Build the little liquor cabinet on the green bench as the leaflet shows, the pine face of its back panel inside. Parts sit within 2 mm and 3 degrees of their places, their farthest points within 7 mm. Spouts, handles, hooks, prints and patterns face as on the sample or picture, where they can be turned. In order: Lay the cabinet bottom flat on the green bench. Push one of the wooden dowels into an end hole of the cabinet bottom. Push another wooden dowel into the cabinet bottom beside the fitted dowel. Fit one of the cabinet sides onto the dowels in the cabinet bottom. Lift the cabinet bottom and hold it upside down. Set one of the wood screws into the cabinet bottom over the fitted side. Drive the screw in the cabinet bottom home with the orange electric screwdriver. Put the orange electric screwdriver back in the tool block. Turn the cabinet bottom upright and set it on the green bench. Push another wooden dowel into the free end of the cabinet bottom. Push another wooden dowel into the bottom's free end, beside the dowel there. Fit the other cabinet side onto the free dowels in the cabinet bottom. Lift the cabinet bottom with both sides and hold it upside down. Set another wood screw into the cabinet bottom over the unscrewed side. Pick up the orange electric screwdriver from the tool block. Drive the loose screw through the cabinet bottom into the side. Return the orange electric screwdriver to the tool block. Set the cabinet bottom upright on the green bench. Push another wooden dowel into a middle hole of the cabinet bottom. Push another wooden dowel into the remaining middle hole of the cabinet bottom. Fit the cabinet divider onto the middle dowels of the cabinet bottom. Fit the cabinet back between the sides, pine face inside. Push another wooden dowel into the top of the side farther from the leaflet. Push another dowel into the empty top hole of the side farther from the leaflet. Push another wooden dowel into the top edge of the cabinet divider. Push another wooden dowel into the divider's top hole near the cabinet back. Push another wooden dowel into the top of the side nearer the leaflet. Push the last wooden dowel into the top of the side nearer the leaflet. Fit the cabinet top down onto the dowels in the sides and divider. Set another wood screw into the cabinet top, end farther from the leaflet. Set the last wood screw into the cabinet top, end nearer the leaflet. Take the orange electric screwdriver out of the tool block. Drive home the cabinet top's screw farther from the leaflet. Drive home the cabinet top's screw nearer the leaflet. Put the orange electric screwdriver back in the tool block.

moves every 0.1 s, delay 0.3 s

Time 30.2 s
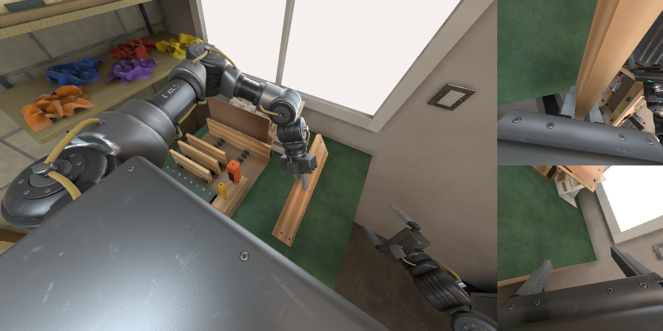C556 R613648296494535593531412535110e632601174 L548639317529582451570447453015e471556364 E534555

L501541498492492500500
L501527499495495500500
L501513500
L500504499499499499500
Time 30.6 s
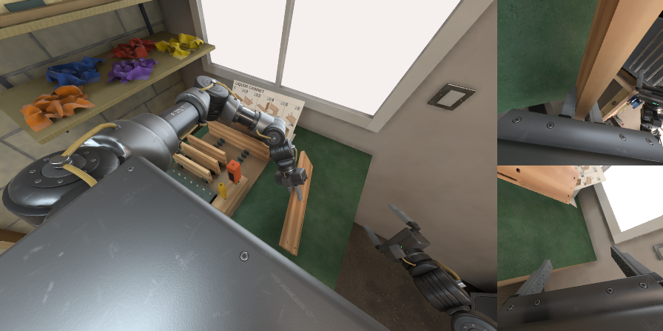C556 R613648296494535593531412535110e633601174 L549661316536575445577442472015e469575362 E534555

hold
hold
hold
L500507501
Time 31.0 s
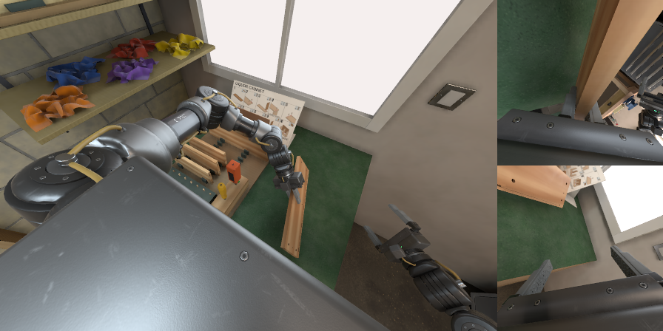C556 R613648296494535593531412535110e632601174 L549666316539573444577441476015e468582360 E534555

L500516501
L500520500
L500519500
L500514501501499500500
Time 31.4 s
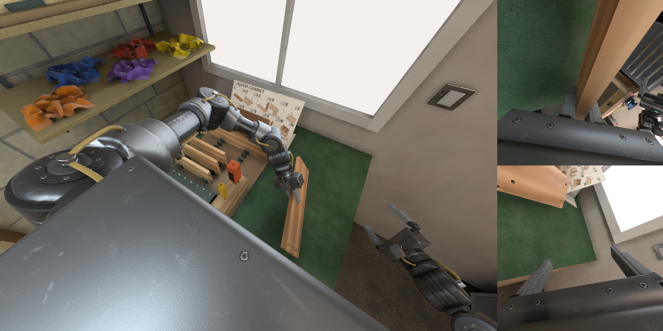C556 R613648296494535593531412535110e633601174 L549668316539573444577441476015e468583359 E534555

L500510500
L500507500
L500507500500500500513
hold
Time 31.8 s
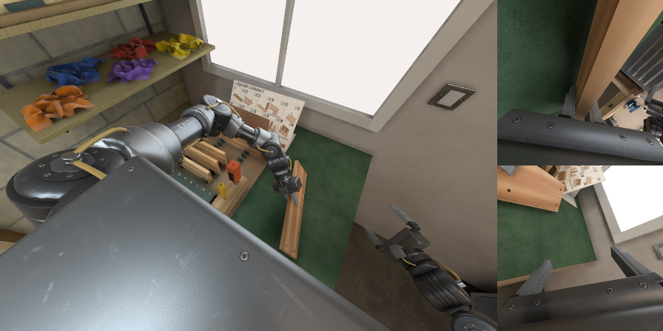C556 R613648296494535593531412535110e632601174 L549676317539574444578441477015e470588357 E534555

hold
hold
L498501500500500500508
L491504502501500503500
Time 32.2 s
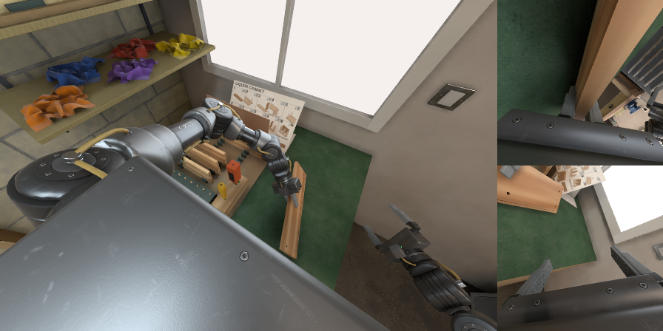C556 R613648296494535593531412535110e633601174 L550678317539573444578441477023e471589356 E534555

L483508505502500506512
L478511507502500507500e498494503
L476513507502500508505e498495502
L476513507502500507500
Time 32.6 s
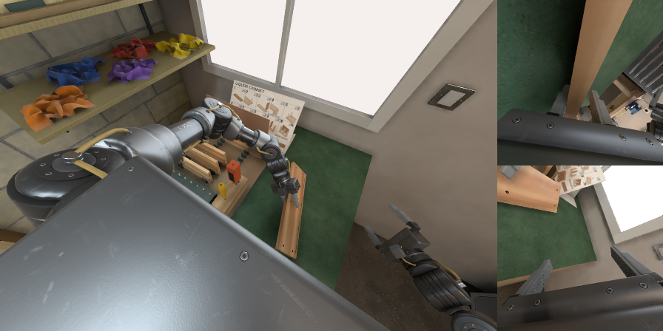C556 R613648296494535593531412535110e632601174 L547679317537575445579444476043e470590356 E534555

L477512507502500506500
L479504506502500504500
L481493506501501502500
L485474506501501500500
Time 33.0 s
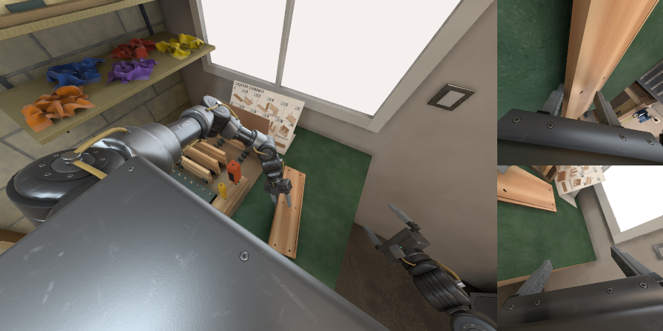C556 R613648296494535593531412535110e632601174 L538685320529580447584452475054e469589357 E534555

L490459509502502498468
L495450515504506496500e486461515
L499449523506509495500
L499455533508510495500
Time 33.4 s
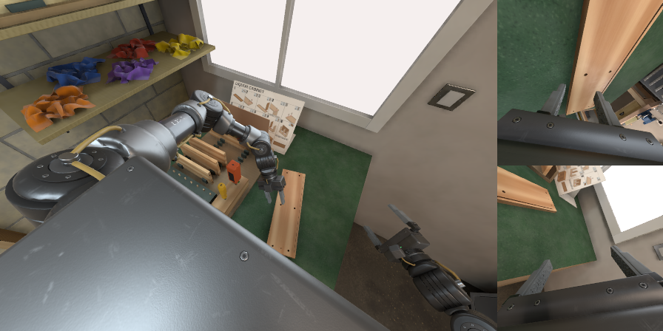C556 R613648296494535593531412535110e632601174 L531679323527581449585454473054e463585360 E534555

L495462542508510494500
L487470548508510494500
L480476549508511494500e484470505
L471482547509511495500
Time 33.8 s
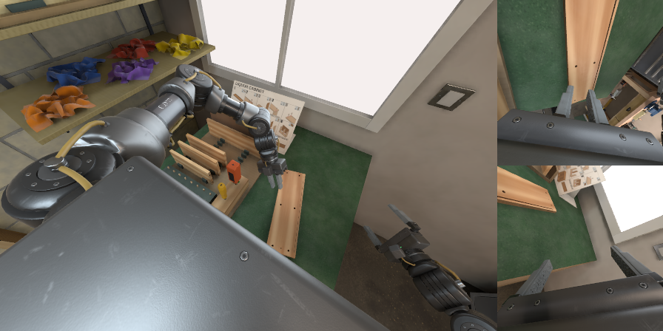C556 R613648296494535593531412535110e632601174 L530659334527584453578452459022e457569365 E534555

L466486545509510495500
L459490539508510495500
L455492534508511495500e467483499
L449495530509511495500
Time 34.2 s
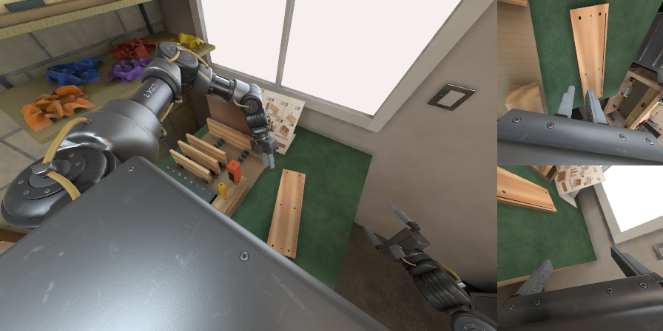C556 R613648296494535593531412535110e632601174 L520650353528587459566452442022e450557367 E534555

L447496525509511496500
L444499519508511496500e455498491
L444499514508511496500
L443501508508511496500
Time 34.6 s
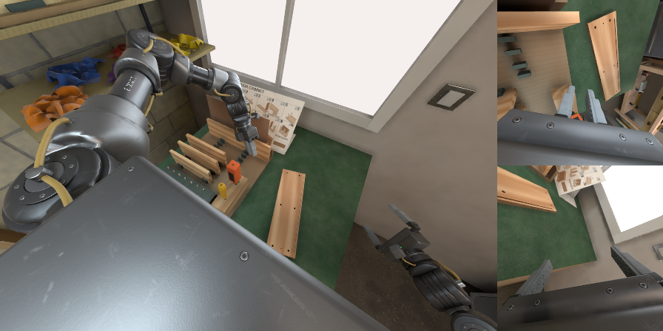C556 R613648296494535593531412535110e632601174 L501647367529589466553455428022e436550366 E534555

L443501504509511497500e451502482
L441503499509511497500
L444504495508511497500
L444506491508511497500e452507472
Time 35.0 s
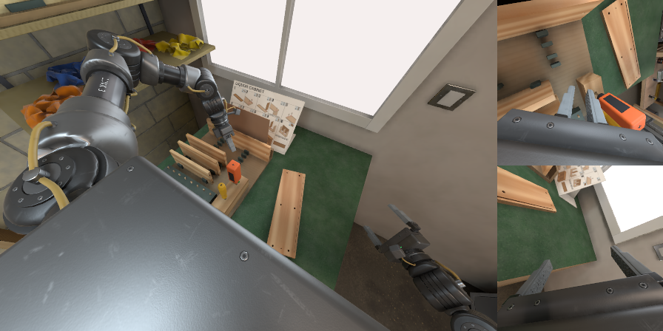C556 R613648296494535593531412535110e633601174 L478647372529591472538462416022e417549362 E534555

L444507487509511497500
L446509482509511498500
L448511478508511498500
L451514473508512498500
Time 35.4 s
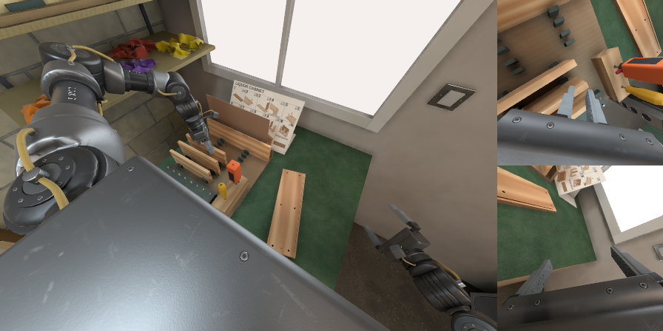C556 R613648296494535593531412535110e633601174 L455649370530593478522471407022e396551352 E534555

L455517471508512498500
L459523468509511498500
L464528468509511499500
L473535471508511499500
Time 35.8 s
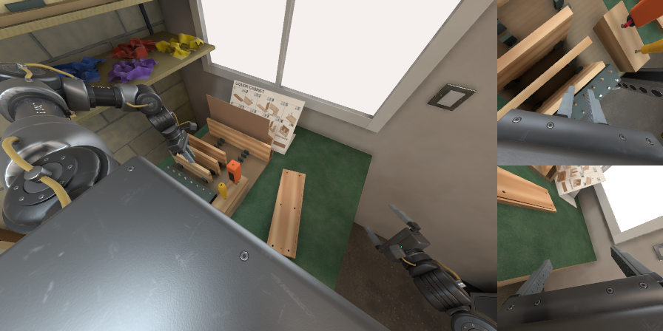C556 R614648296494535593531412535110e633601174 L434654360530594485506482402022e378554336 E534555

L481538477508510499500e498500499
L489533485506508499500e504500507
L493524491504506500500e505502509
L498512497e503503506
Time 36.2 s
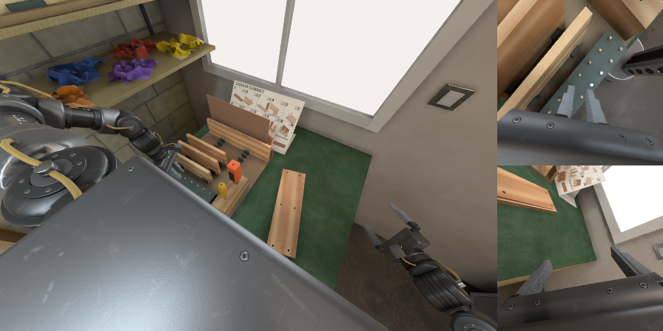C556 R614647296494535593531412535110e633601174 L421666348530595492490494401022e369556324 E534555

Le501500502
hold
hold
L501500500
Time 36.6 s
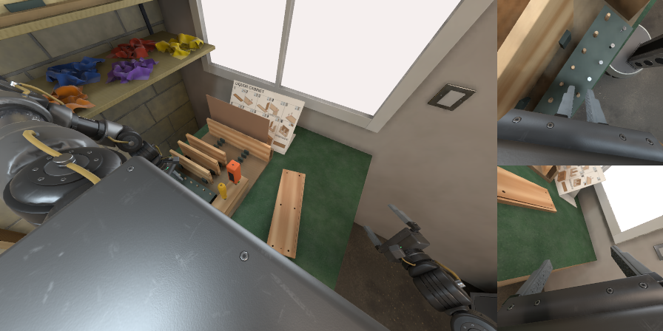C556 R613648296494535593531412535110e632601173 L418675345530595494483499401022e370556326 E534555

hold
hold
L501500500
hold
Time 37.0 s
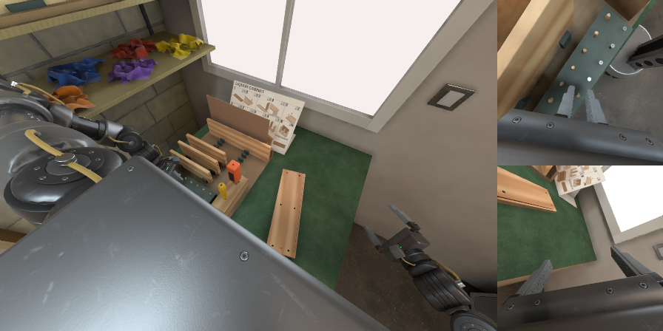C556 R613648296494535593531412535110e632601174 L418675345530595494483499401022e370557326 E534555

hold
hold
L497506501501500500500
L494511501
L494513501
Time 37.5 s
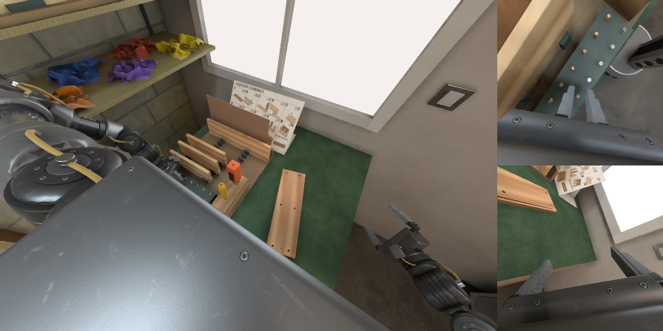C556 R613648296494535593531412535110e632601174 L418675345530595494483499401022e370557326 E534555

L497511500500500499500
L499507500
hold
hold
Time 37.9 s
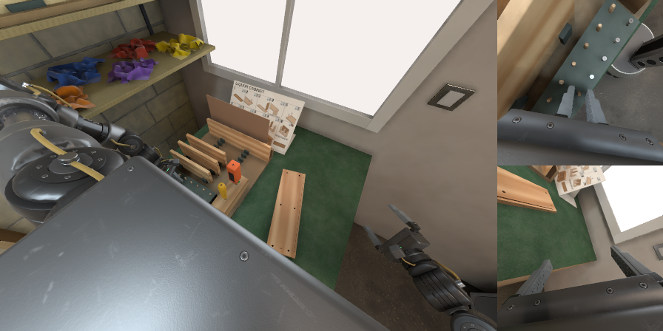C556 R613648296494535593531412535110e633601174 L417679345530595495483500401022e372558328 E534555

L500500500500500500478
L500500500
hold
hold
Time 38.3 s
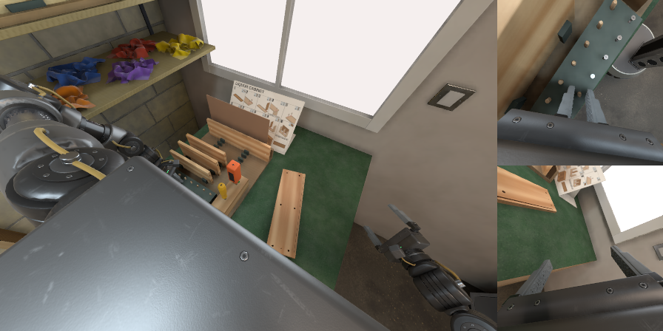C556 R613648296494535593531412535110e632601174 L416680345531595495483500401022e373559329 E534555

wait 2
L500499500
L500493500
L500485500
L500479500
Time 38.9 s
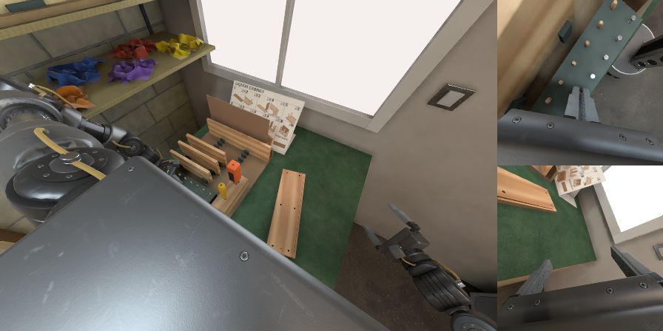C556 R613648296494535593531412535110e632601174 L417681345531595495483500401006e373559329 E534555

L501475500500500501500
L504468503497499502500
L508461507494498503500
L516456513491497504500
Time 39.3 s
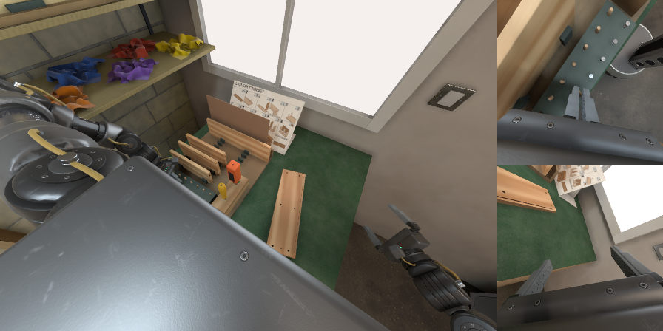C556 R613648296494535593531412535110e632601174 L416675345531595495483500401006e370556326 E534555

L523456518490496505500
L532461522490496505500
L538466524490497505500
L543472523491497505500
